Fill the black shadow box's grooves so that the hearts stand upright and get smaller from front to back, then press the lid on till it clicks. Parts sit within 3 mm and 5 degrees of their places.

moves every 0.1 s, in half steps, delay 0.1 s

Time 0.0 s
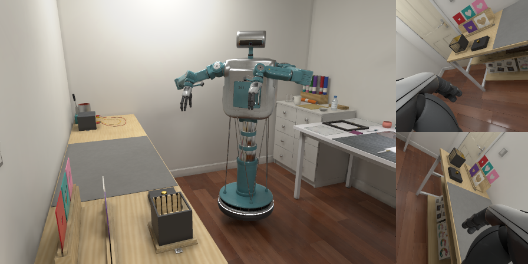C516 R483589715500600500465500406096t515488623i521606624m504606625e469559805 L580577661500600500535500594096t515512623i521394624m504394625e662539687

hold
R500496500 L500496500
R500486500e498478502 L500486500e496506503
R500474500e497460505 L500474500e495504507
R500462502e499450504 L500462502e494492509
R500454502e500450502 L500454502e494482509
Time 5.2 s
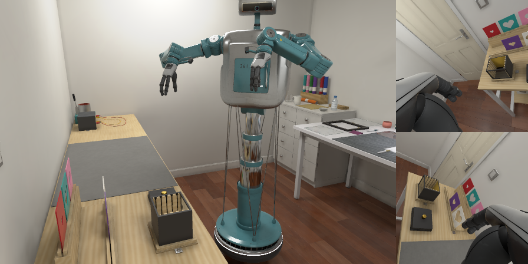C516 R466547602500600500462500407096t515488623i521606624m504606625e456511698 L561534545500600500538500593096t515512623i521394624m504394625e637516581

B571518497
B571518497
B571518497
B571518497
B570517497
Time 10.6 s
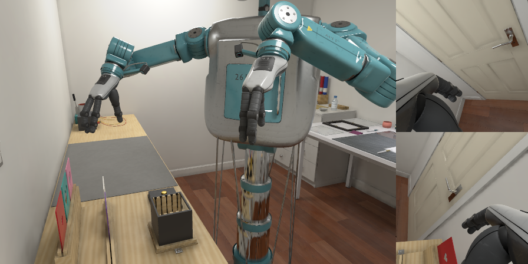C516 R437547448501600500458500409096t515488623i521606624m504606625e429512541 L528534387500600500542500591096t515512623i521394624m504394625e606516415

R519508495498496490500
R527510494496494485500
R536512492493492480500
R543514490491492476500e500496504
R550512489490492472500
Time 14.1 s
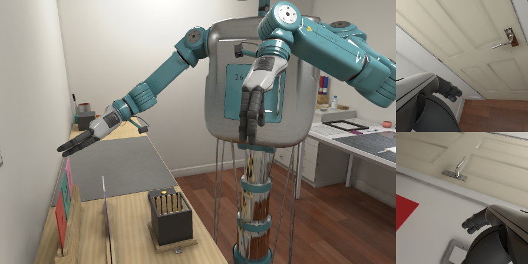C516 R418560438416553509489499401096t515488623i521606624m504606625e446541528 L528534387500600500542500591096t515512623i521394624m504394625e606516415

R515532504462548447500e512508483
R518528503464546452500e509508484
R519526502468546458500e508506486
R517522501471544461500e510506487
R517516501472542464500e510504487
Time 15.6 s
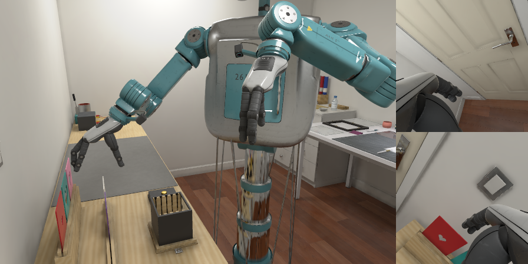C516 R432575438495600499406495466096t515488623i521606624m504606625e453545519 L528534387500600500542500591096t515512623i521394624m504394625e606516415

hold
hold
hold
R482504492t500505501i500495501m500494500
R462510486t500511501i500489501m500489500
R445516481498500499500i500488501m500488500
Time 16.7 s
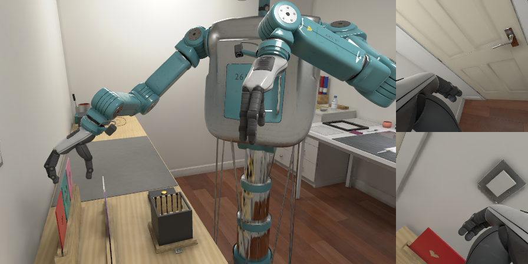C516 R410582430496600499406496467060t515509624i521584626m504584625e450539511 L528534387500600500542500591096t515512623i521394624m504394625e606516415

R455538483t500510500i500488500m500488500
R472532490t500509500i500489500m500488500
R485520496t500508500i500494500m500495500
Rt500502500i500496500m500496500
Rt500503500
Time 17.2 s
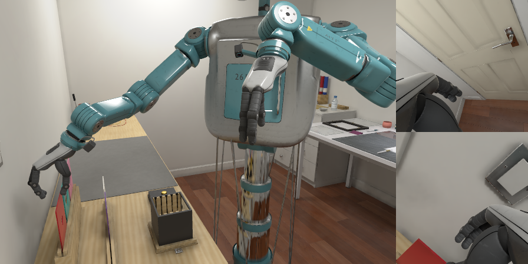C516 R401590427496600498406495467030t515524624i521569626m504569625e452537506 L528534387500600500542500591096t515512623i521394624m504394625e606516415

R502500501500500500500i500497499
R502502501t500501500i500497500m500498500
R507506505t500505500i500495500m500495500
R512512507500502500500t500505500m500495500
R510520507t500505500i500495500m500495500
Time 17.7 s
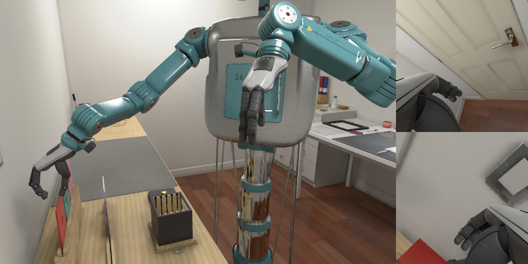C516 R402591428496600498406495467023t515527624i521564626m504565626e452539507 L528534387500600500542500591096t515512623i521394624m504394625e606516415

R507528505t500505500i500494500m500495500
R504528502t500504500m500495500
R502522501t500505500i500494500m500495500
R500512500t500505500i500494500m500494500
Rt500505500i500494500m500494500
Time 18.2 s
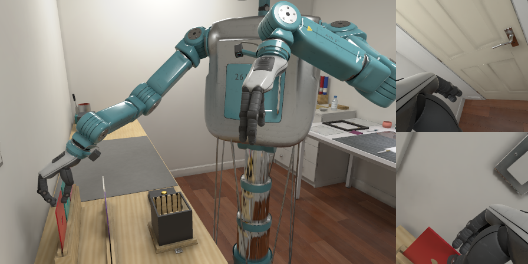C516 R404597429496600498406495467009t516534624i521557626m504558626e454540507 L528534387500600500542500591096t515512623i521394624m504394625e606516415

Rt500505500i500495500m500494500
Rt500505500
Rt500502499i500497499m500499499
Rt500508497i499494497m500498498
Rt501513495i499491496m500496497
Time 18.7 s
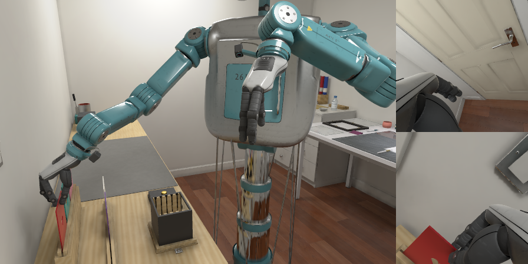C516 R404597429496600498406495467000t515537625i521552626m504553626e454540507 L528534387500600500542500591096t515512623i521394624m504394625e606516415

Rt501515495i499490496
Rm500495498
hold
Ri499490496
hold
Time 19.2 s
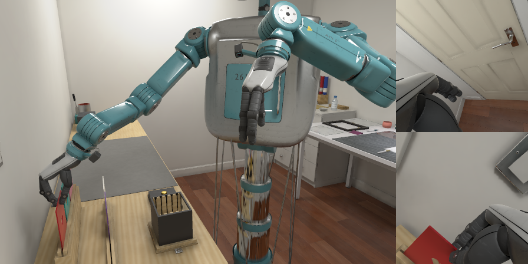C516 R404597429496600498406495467000t515538624i521551626m504552625e454540507 L528534387500600500542500591096t515512623i521394624m504394625e606516415

R500496500
R500476500
R502454501
R505438504
R515436511
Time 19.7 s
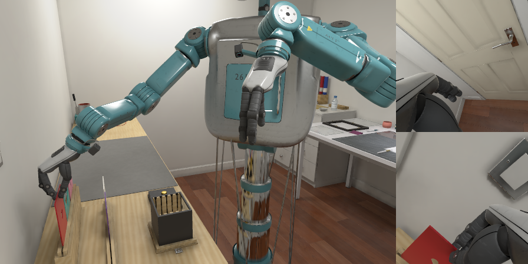C516 R404588429495600498406495467000t515538624i521551626m504552625e451539509 L528534387500600500542500591096t515512623i521394624m504394625e606516415

R535454524
R556478537e491516546
R573494547
R586502554502500501500
R591504557
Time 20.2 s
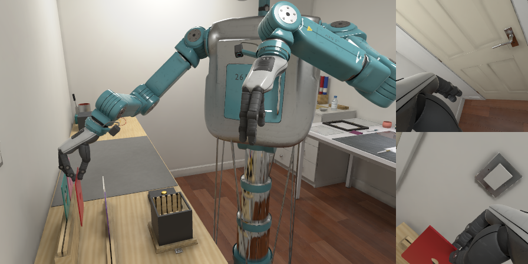C516 R420582439495600498406494467000t515538624i521551626m504552625e450544521 L528534387500600500542500591096t515512623i521394624m504394625e606516415

R591506557500500500500
R590506558500500500500
R592506559e516520544
R593506557502500501500e516518538
R591506557e522518535
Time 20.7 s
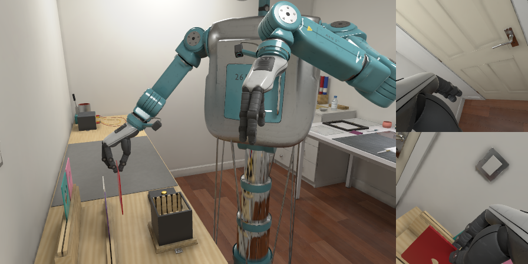C516 R444583455493600497406493467000t515538624i521551626m504552625e455550535 L528534387500600500542500591096t515512623i521394624m504394625e606516415

R591506557e528520532
R587506555e529520528
R575510548e527520523
R559514536e523516517
R534524521
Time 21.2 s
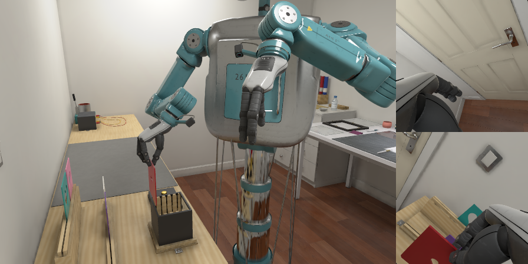C516 R465585468493600498406493467000t515538624i521551626m504552625e462555542 L529534387500600500542500591096t515512623i521394624m504394625e606516415

R514532508
R501526503
R500510500
hold
hold
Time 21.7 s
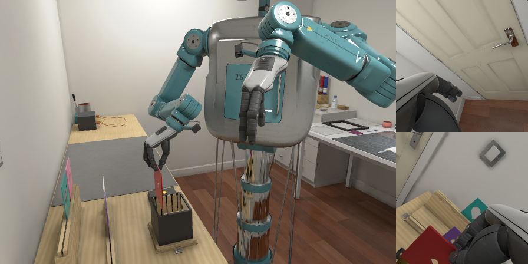C516 R467589469494600498406493467000t515538624i521551626m504552625e463556544 L528534387500600500542500591096t515512623i521394624m504394625e606516415

R500502500
R498506499
R496510500498500499500
R496512500
R497512501498500499500
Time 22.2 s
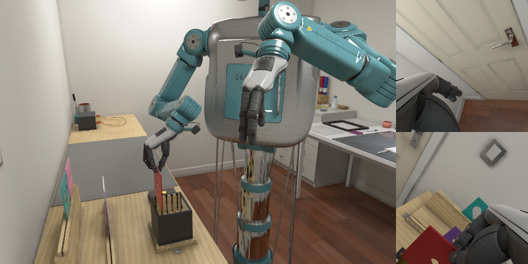C516 R466591469494600497406494467000t515538624i521551626m504552625e463556545 L528534387500600500542500591096t515512623i521394624m504394625e606516415

R498510499
R498510499
R500512500
R503512499
R500508500
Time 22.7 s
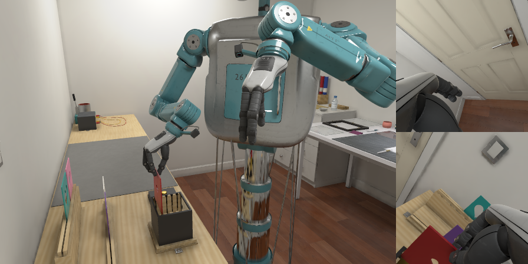C516 R466594469494600497406493467000t515538624i521551626m504552625e464556546 L528534387500600500542500591096t515512623i521394624m504394625e606516415

R500504500
hold
hold
hold
R500522500
R500546500
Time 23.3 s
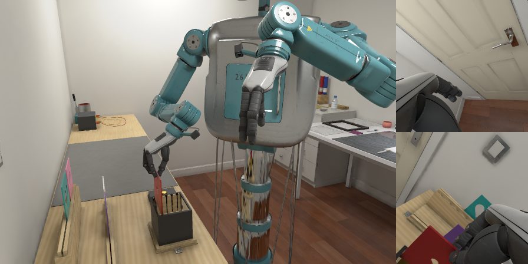C516 R466597469494600497406493467000t515538624i521551626m504552625e464556546 L528534387500600500542500591096t515512623i521394624m504394625e606516415

R502564501e508502508
R500574500e508504506
R497576501e512506503
R499570502500498500500
R500554500
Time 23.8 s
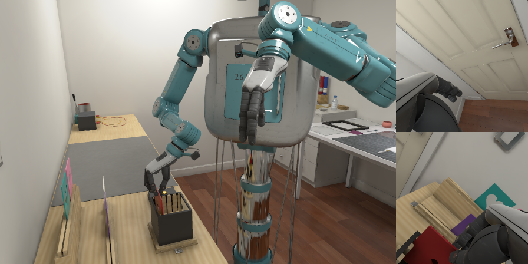C516 R466616469494600497406493467000t515538624i521551626m504552625e467558547 L528534387500600500542500591096t515512623i521394624m504394625e606516415

R502536501
R500518500
hold
R500500500
hold
Rt501511496i499492497m501497499
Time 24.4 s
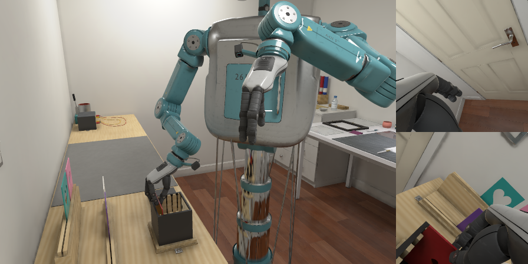C516 R466621469494600497406493466000t515538624i521551626m504552625e469559547 L528534387500600500542500591096t515512623i521394624m504394625e606516415

R500502500t500504499i500497499m500499500
R502504501t500499500i500501500m500501500
R504502502i500501500
R506498502t500498500i500502500m500502500
R506490502t500498500i500502500m500503500
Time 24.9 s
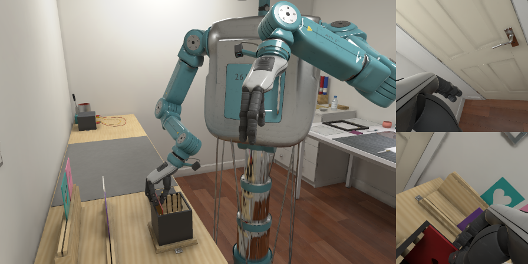C516 R467621469494600497406493466002t515537624i521554626m504554626e469559547 L528534387500600500542500591096t515512623i521394624m504394625e606516415

R504478502t500494500i500509500m500507499
R497464501t500496500i500509499m500507499
R490454502t500498500i500506499m500505500
R469460506i500501500
R447474512i500499500e459476515
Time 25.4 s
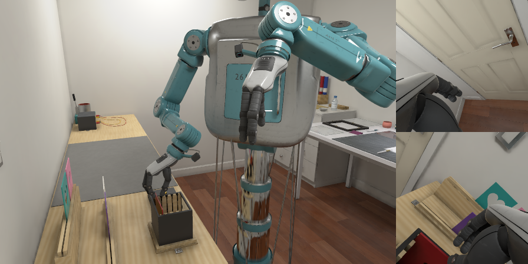C516 R464612470494600497406493466014t515532624i521562625m504561625e466557549 L529534387500600500542500591096t515512623i521394624m504394625e606516415

R423492517m500499500e450466520
R403504519501502498500i500499500
R393512521
R390514518
R393514506501500498500
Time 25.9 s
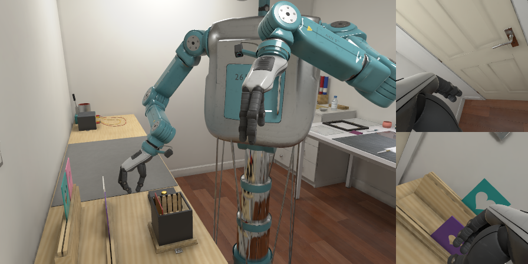C516 R439613475495600498406495467013t515533625i521561626m504560625e454547555 L528534387500600500542500591096t515512623i521394624m504394625e606516415

R398512493
R419510487e478484480
R441506485
R470504489
R491500496
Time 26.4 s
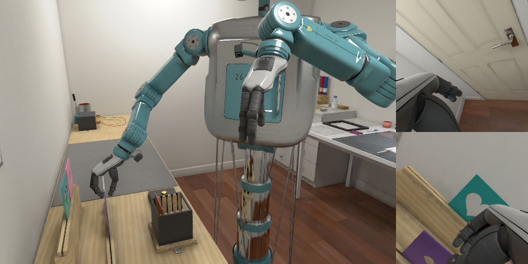C516 R420615472496600498406496467013t515533625i521560626m504560625e449543551 L528534387500600500542500591096t515512623i521394624m504394625e606516415

hold
hold
R502518501501500503500t500503500i500497500m500497500
R502532501t500505500i500494500m500495500
R502530501t500505500
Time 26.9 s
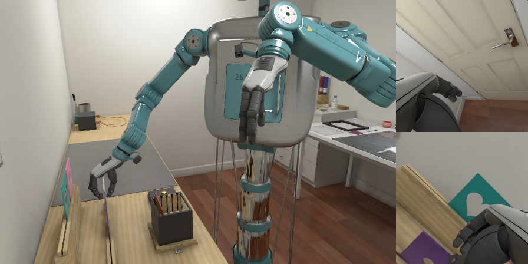C516 R420619473495600499406495467008t515535625i521558626m504558625e450545550 L528534387500600500542500591096t515512623i521394624m504394625e606516415

R500520500t500505500i500494500m500495500
R500512500t500505500i500494500m500495500
Rt500505500m500495500
Rt500504498i500497498m501499499
Rt501509496i499494497m501498498
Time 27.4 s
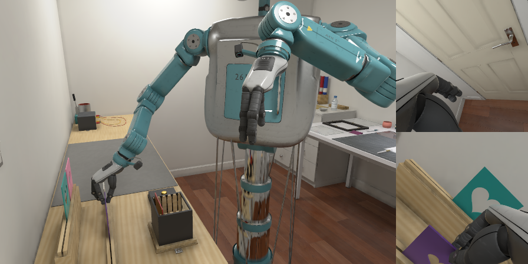C516 R420621473495600498406495467000t515538625i521553626m504553626e451546549 L529534387500600500542500591096t515512623i521394624m504394625e606516415

Rt502515494i499491496m501497498
Ri499491496m500496498
Ri499490496
hold
R500496500
R500478500i500490496
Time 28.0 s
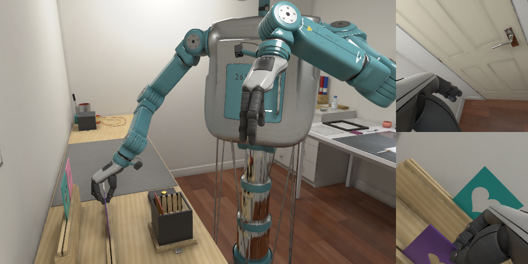C516 R420621473495600498406495467000t515540624i520553625m504553625e451546550 L528534387500600500542500591096t515512623i521394624m504394625e606516415

R500454500
R504430500
R512414498e472466514
R529410497e475470509
R548414495500502500500e485482504
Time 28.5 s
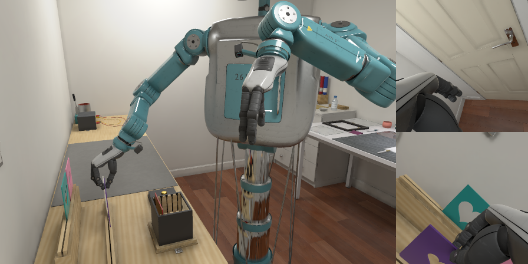C516 R423602472494600498406494467000t515540624i521553625m504554625e446539553 L528534387500600500542500591096t515512623i521394624m504394625e606516415

R568424494e496498494
R579434493500502500500e506510485
R588444492e514522478
R592454494500502500500e522532470
R597470496e530540465
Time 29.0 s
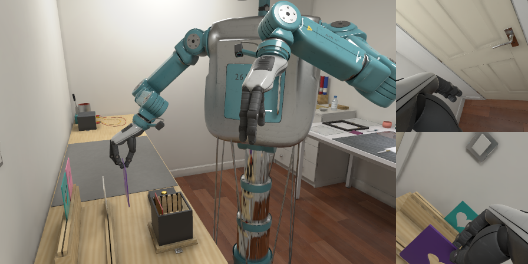C516 R444585471494600498405494469000t515540624i521553625m504554625e448542550 L528534387500600500542500591096t515512623i521394624m504394625e606516415

R601482498e538544462
R600492500500502500500e544544463
R591500502e551546468
R571510502e557544483
R548520501e552534496
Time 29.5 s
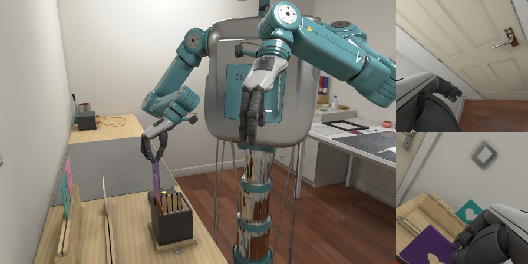C516 R467583471494600497405493470000t515540624i521553625m504554625e457552542 L529535387500600500542500591096t515512623i521394624m504394625e606516415

R522534499
R505540498
R498526499
hold
hold
